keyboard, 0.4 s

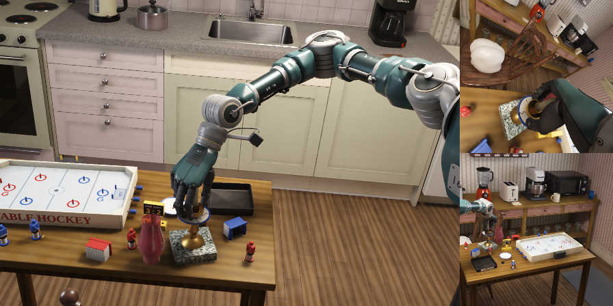R -30 646 857, 0 100 0, -55 0 -84, 42, tips 15 17 125, 24 74 126, 6 75 126, -10 41 66, -21 39 60. Camera 770, 4 50 86, 100 -7 0

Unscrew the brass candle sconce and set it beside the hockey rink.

> x22 thumb 2 28 -8 index -2 -15 -4 middle -1 -13 -4 ring 0 0 -3 little 0 0 -3
